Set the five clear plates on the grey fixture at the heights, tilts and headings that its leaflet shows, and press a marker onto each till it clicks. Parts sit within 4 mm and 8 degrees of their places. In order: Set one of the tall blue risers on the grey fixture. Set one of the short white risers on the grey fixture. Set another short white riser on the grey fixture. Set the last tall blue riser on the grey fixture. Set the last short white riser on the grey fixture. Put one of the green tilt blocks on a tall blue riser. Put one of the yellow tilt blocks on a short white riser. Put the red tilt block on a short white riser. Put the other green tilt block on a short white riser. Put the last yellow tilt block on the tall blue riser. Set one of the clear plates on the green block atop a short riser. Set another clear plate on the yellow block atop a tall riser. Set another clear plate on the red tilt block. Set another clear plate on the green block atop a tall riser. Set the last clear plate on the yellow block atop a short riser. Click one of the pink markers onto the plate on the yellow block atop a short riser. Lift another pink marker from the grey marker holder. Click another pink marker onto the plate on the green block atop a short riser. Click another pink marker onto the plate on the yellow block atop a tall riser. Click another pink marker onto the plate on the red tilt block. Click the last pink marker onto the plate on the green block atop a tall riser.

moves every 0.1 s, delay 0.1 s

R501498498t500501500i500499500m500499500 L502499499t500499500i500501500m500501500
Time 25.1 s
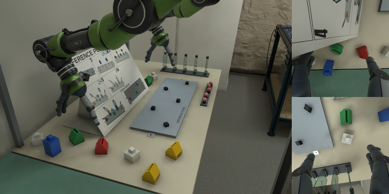C529 R524616560500600500411500546126t500425646i512574647m488574647e565527511 L446616425500600500589500454126t500575645i512426647m488426647e501526397

R498498499501496501500t500509500i500491500m500491500 L499499495503497500500t500491500i500509500m500509500
R493497501504489502500t500512500i500488500m500488500 L494498489508492500500t500488500i500512500m500512500
R486496503507479503500t500511500i500489500m500489500 L487497481514483500500t500489500i500511500m500511500
R480494505510470504500t500510499i500490499m500490499 L482495475519474500500t500489500i500511500m500511500
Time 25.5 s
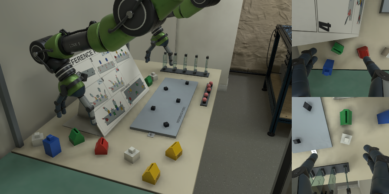C529 R521615561498600503407497536109t500436646i512562647m488562647e565529508 L444616423500600507592502462110t500564646i512437647m488437647e501528393

R475493506512464505500t500511500i500489500m500489500 L478493473520466501500t500489500i500511500m500511500
R471492507514460506500t500511500i500489500m500489500 L478492474518461502500t500489500i500511500m500511500
R471492507515458506500t500512500i500488500m500488500 L480492479515458503500t500489500i500511500m500511500
R471492508515457506500t500511500i500489500m500489500 L481493482513456502500t500489500i500511500m500511500
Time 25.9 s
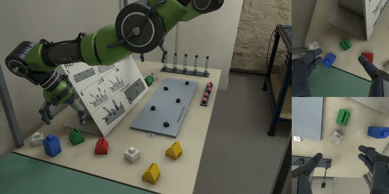C529 R513613563490599513401490498087t500447646i512551647m488551647e566532503 L437614416493597525600508498088t500553646i512448647m488448647e503532383

R472492508515458505500t500511500i500489500m500489500 L484495486511456501500t500489500i500511500m500511500
R473492508515459505500t500511500i500489500m500489500 L485498487509455501500t500489500i500511500m500511500
R477493507513464505500t500505500i500496500m500496500 L487502490508456500500t500496500i500503500m500503500
R482494505511471504500t500516497i500487498m500487498 L489507491508456500500t500485497i500512498m500512498
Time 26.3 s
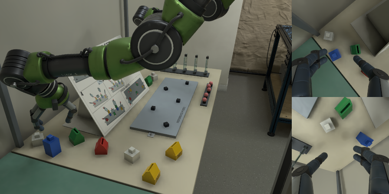C529 R503611566476595521414489450061t500460646i512539647m488539647e569538496 L430613412478593528587506549062t500540646i512461647m488461647e510538374

R489496503507481503500t500504499i500497499m500497499 L492510493507462500500t500497499i500502499m500502499
R495498501504490502500t500515497i500488498m500488498 L496511495505469500500t500486497i500512498m500512498
Rt500495501i500503501m500503501 L498508497503480500500t500503501i500499501m500499501
Ri500503501m500503501 L500504498502489500500
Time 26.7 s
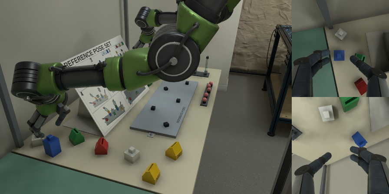C529 R499610568468592522427491432042t500471644i512530645m488530645e573541493 L427616409467592523559501581045t500530644i512468645m488468645e518543371

hold
hold
L501499500500500501500
L501499500t500501500
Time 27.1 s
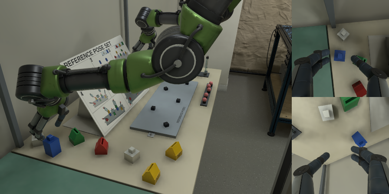C529 R499610568468592522428491431053t500464645i512534647m488534647e573541493 L427617409466592522554500584053t500535645i512466647m488466647e520544371

hold
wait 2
R502498499 L502499500
hold
hold
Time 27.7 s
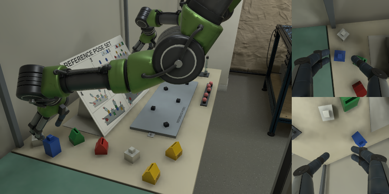C529 R499610568468592522428491432054t500464645i512535647m488535647e573541492 L427617409466591522554500584053t500536645i512466647m488466647e520544371

hold
L501500499
L501507499
L501515499
L501523500
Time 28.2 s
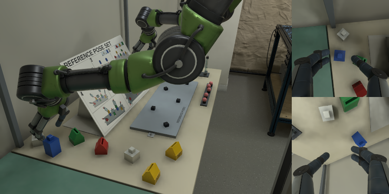C529 R499610567468592522428491432054t500464645i512535647m488535647e573541492 L427618409466591522554500584053t500536645i512466647m488466647e519544371

L501527500t500497500i500503500m500503500
L501526500t500494499i500505499m500505499
L501521499t500497500i500503500m500503500
L501512499t500493499i500506499m500506499
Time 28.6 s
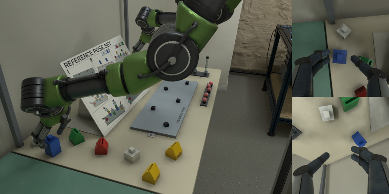C529 R499610567468592522428491432054t500464645i512535647m488535647e573541492 L427626409466591522554500584049t500534645i512467647m488467647e516543372

Lt500501500i500499500m500499500
L502501500i500499500m500499500
Lt500497501i500503501m500503501
Lt500496501
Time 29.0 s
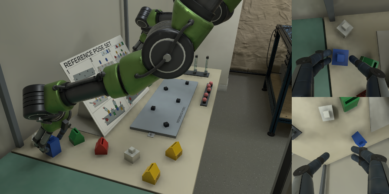C529 R499610567468592522428491432054t500464645i512535647m488535647e573541492 L427629409466591522554500584044t500531645i512470646m488470646e515542372

Li500505500m500505500
Lt500495500i500506500m500506500
Lt500496499i500503499m500503499
Lt500487496i500510497m500510497
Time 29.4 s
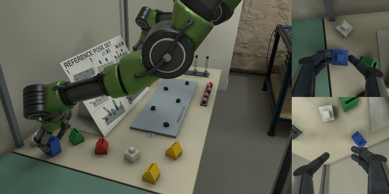C529 R499610567468592522428491432054t500464645i512535647m488535647e573541492 L427629409466591522554500584036t500527646i512474647m488474647e515542372

Lt500480492i500515495m500515495
Lt500480492i500516495m500516495
Lt500481493i500516495m500516495
Li500517495m500517495
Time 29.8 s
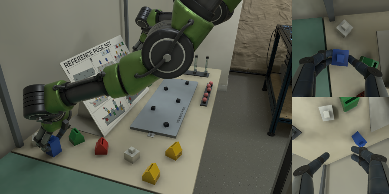C529 R499610567468592522428491432054t500464645i512535647m488535647e573541492 L427630409466591522554500584030t500523644i512476646m488476646e515542372

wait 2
L503490500500502500500
L507479501499505500500
L519466505499512499500
L533459509498519498500
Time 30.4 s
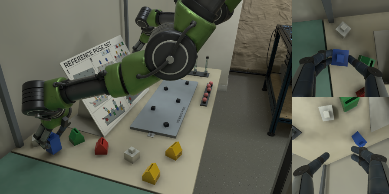C529 R499610567468592522428491432054t500464645i512535647m488535647e573541492 L428626410466591523557500582030t500523644i512476646m488476646e516542372

L547457515498524498500
L559460521498527497500
L567468528498528497500
L570477534498528497500
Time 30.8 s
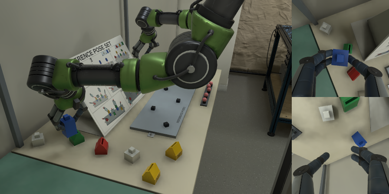C529 R499610567468592522428491432054t500464645i512535647m488535647e573541492 L444612415475593528577501564030t500523644i512476646m488476646e527547372

L570486541499527498500
L569493547500527499500
L566498552501526499500
L564502556501526499500
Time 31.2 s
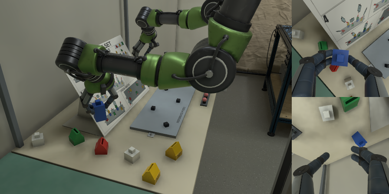C529 R499610568468592522428491432054t500464645i512535647m488535647e573541492 L467607429486593533593500537030t500523644i512476646m488476646e538551373

L562505558502526500500
L561507559502526500500
L560510559503526500500
L558513559503526501500
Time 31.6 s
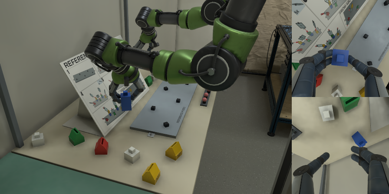C529 R499610568468592522428491432054t500464645i512535647m488535647e573541492 L488609448496593536600500509030t500523644i512476646m488476646e544552377

L556517557504526501500
L552521553504526501500
L541522541503523501500
L529521529502518501500
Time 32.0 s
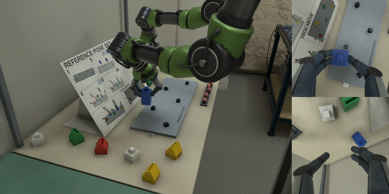C529 R499610568468592522428491432054t500464645i512535647m488535647e573541492 L506615467507592539598502479030t500523644i512476646m488476646e544551384

L517514515502511501500
L508507506t500483495
hold
hold
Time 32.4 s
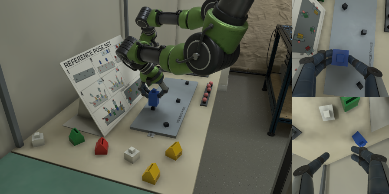C529 R499610568468592522428491432054t500464645i512535647m488535647e573541492 L512620472511591540594504467030t500524645i512477646m488477646e542549390

R501499499
Li500515495m500515495
Lt500483495i500514496m500514496
hold
L500499499t500484495i500513496m500513496
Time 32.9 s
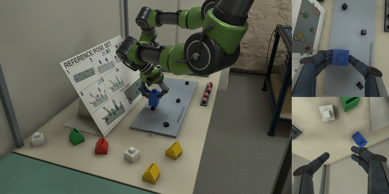C529 R499610568468592522428491432054t500464645i512535647m488535647e573541492 L512620472511591540594503467030t500524645i512477646m488477646e542549390

hold
Lt500485495
Li500513496m500513496
hold
Li500512496m500512496
hold
L499501499
L498504498499501498500
L498506498499501497500
L498506499
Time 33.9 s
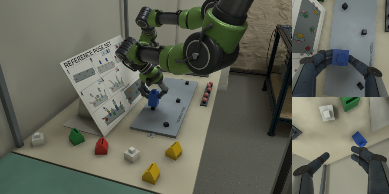C529 R499610568468592522428491432054t500464645i512535647m488535647e573541492 L512621472511591539594503466031t500524645i512477646m488476646e542549390

L500506499
L500506499
L501506499
L501508499
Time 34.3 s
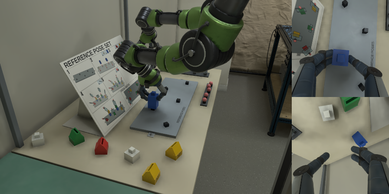C529 R499610568468592522428491432054t500464645i512535647m488535647e573541492 L511623472514591539594500466031t500524645i512477646m488476646e540548392

L501509499
L501508499
L501505499
hold
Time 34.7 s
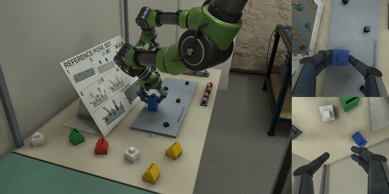C529 R499610568468592522428491432054t500464645i512535647m488535647e573541492 L511627472514591539594501466031t500524645i512477646m488476646e539547393

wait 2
Lt500492498i500507498m500507498
L500501499t500501500i500501500m500501500
Lt500502500i500499500m500499500
Lt500503500i500497500m500497500
Lt500502500i500496500m500496500
